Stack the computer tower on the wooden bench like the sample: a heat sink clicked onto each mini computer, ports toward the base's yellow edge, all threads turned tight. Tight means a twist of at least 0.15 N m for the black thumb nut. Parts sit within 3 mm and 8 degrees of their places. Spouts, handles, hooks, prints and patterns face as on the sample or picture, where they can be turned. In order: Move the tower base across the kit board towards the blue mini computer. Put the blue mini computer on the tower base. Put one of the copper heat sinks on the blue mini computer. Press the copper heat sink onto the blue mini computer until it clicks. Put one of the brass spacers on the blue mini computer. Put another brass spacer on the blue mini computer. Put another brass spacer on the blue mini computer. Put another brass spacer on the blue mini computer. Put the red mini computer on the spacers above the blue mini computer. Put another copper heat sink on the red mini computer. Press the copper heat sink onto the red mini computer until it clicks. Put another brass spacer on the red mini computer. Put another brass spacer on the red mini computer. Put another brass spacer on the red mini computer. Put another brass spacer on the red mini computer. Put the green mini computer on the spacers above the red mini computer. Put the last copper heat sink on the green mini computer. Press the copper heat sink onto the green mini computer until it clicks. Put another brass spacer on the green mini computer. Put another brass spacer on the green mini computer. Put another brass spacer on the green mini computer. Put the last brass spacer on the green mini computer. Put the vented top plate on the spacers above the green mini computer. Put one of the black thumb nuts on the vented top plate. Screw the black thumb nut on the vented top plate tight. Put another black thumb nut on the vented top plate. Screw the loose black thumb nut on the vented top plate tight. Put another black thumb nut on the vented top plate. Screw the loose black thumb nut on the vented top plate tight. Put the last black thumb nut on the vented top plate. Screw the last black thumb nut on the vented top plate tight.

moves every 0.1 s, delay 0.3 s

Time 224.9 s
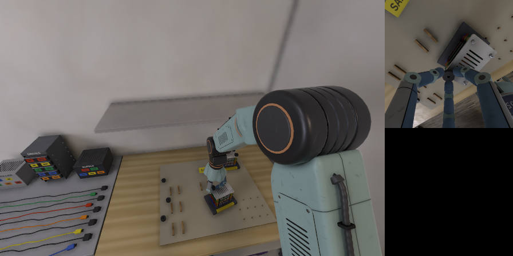C534 R529651355500600500558500418022t500481647i517509647m483510647e543527295

R500499500500442499500
R500500500500442499500
R500500500500441500500
R500500500500441500500
R501500500500440500500
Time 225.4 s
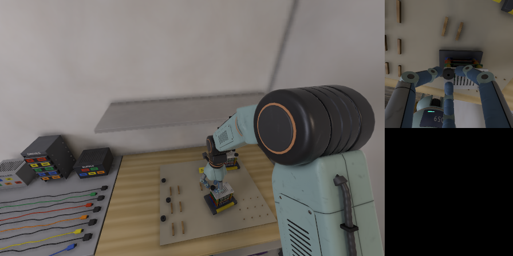C534 R529650355501600500599499514028t500478647i519510647m481511647e543527295

R500500500500440500500
R500500500500441500500
R500500500500441500500
R500500500500440499500
R500500500500441499500
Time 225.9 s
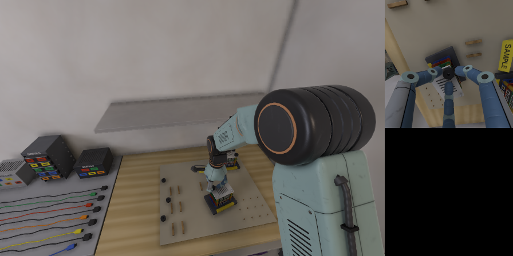C534 R529650355500600500530500595028t500478647i520511647m481511647e543527294

R500500500500441500500
R500500500500442500500
R500500500500440499500
R500500500500441499500
R500500500500441500500
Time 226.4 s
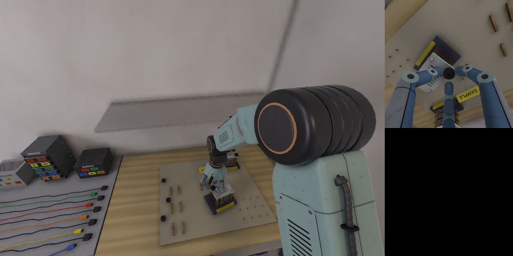C534 R529650355500600500434500576028t500478647i520511647m481511647e543527294

R500500500500441500500
R500500500500442500500
R500500500500441499500
R500502500500440499500
R500503500500442500500
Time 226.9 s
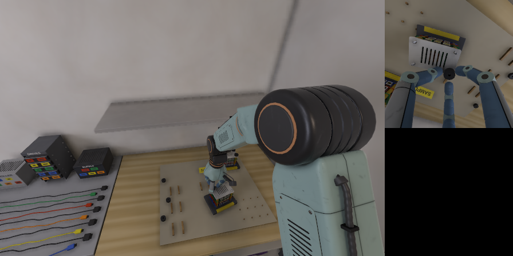C534 R529650355500600500407500463028t500478647i520511647m481511647e543527295

R500503500500441500500
R500503500501445500500
R500502500501465500500
R500500500500488500500
R500500500
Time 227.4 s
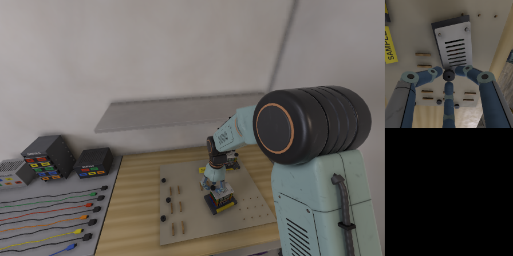C534 R529652355500600500491500400028t500478647i520511647m481511647e543527295

hold
R500500500500505500500t500505500i494497500m505497500
R500500500500525500500
R500501500500547500500t500505500i494497500m505497500
R500501500500557500500t500505500i498499499m501499500
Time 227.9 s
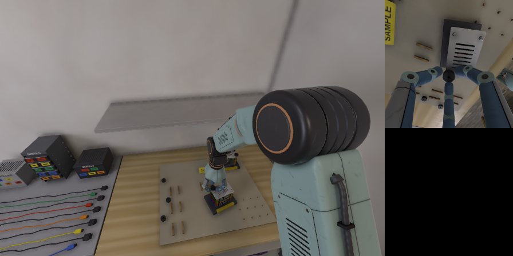C534 R529652355500600500499500400026t500479647i519510647m481511647e543527295

R500500500500558500500t500502499i495498498m504497498
R500501500500558501500t500505497i491496495m508494496
R500501500500559501500t500505497i490495495
R500500501500558500500
R500500501500560500500i491496496
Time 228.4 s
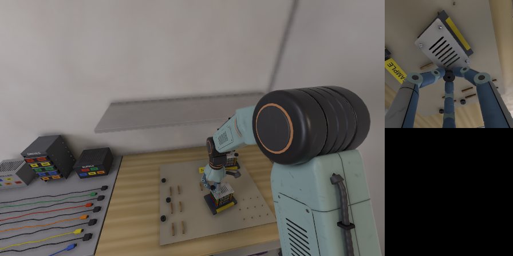C534 R529652355500600500414500449019t500483647i516508647m485510647e543527295

R500500501500560501500
R500500501500559501500
R501500501500559500500
R501500501500560500500
R501500501500560501500
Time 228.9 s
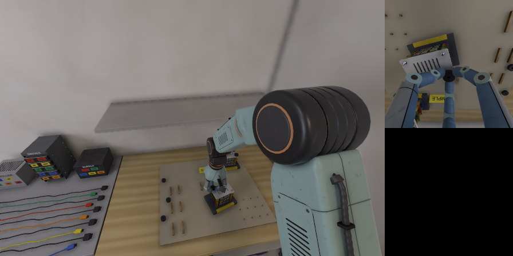C534 R529652355500600501416500555018t500483646i516507647m485509647e543527295

R501500501500558501500
R501500501500558501500i490498496
R501500500500559500500
R501500500499558500500
R501500500500560501500
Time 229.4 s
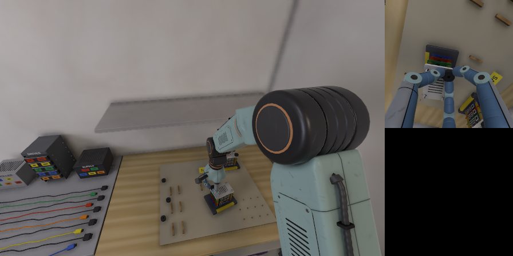C534 R529652355500600500503500600018t500483647i516507647m485509647e543527295

R501500500500559501500
R501500500500560500500
R501500500500559500500
R501500500500559500500
R501500500500559500500
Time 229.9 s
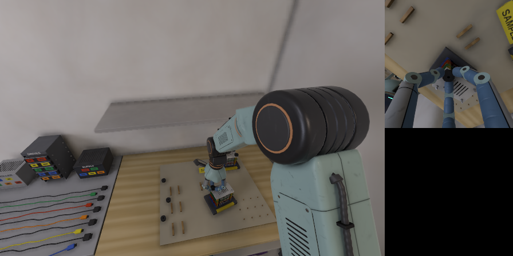C534 R529652355500600500595500531018t500483647i515507647m485509647e543528296

R500500500500559500500
R500499499500559501500
R500500500500554501500
R500500500500534500500
hold
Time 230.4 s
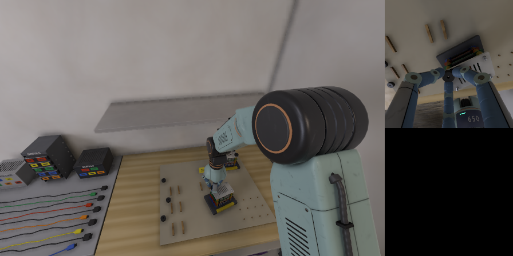C534 R529652355500600500568500427018t500483647i515508647m485509647e543528295

R500500500500502500500
Ri492497497m508496496
Rt500504498i494497498m506497497
R500499500t500501499i498499499m502499499
R500498500500496500500t500499500i501501500m499500500
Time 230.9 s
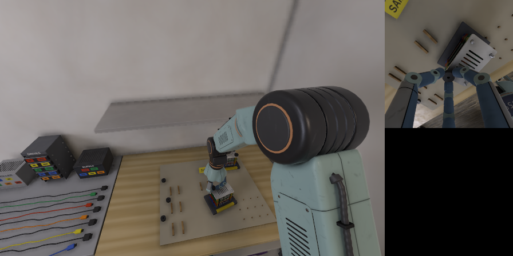C534 R530652355500600500543500410018t500483647i515508647m484509647e543528296

R500497500500475500500t500497500i503502500m497501500
R500497500500453499500t500496500i504502500m497502500
R500497500501443499500
R500498500500440500500i503502500
R500499500500440500500i501501500
R500500500500440500500i500501499
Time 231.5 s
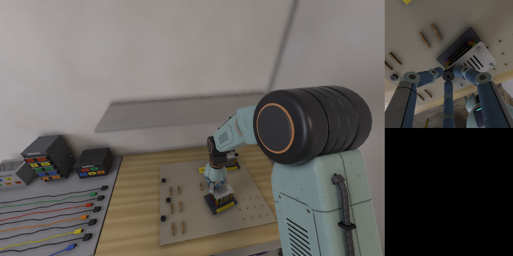C534 R530651355500600500572500431024t500480647i517509647m482510647e543527295

R500500500500442500500
R500500500500441499500
R500500500500440499500
R500500500500441500500
R500500500500440500500
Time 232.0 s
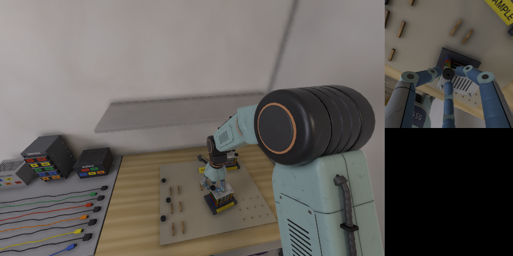C534 R529651355500600500589500546028t500478647i519511646m480511647e543527295

R500500500500441500500
R500500500500441499500
R500500500500441499500
R500500500500442500500
R500500500500441500500
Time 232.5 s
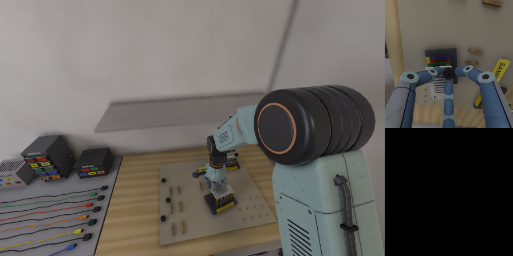C534 R529651355500600500496500600028t500478647i519511646m480511647e543527295

R500500500500440499500
R500500500500442499500
R500500500500441500500
R500500500500442500500
R500500500500441499500
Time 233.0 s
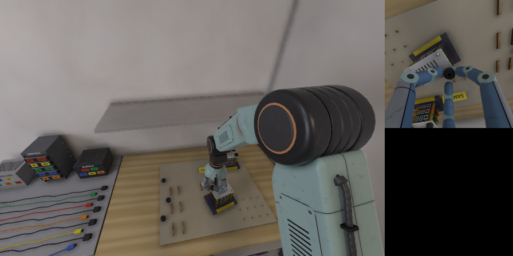C534 R529651355500600500408500540028t500478647i519511646m480511647e543527295

R500500500500440499500
R500502500500441500500
R500503500500442500500
R500503500500442500500
R500503500501446500500
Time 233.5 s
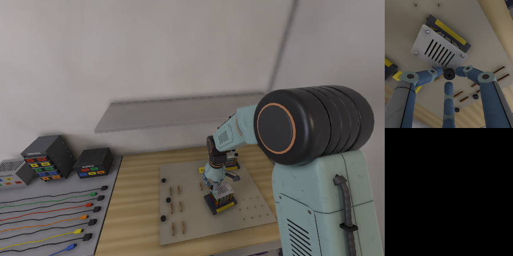C534 R529651355500600500418500443028t500478647i519511646m480511647e543527295

R500502500501466500500
R500500500500489500500
hold
R500500500500500500500
R500500500500504500500t500505500i496498500m506497499
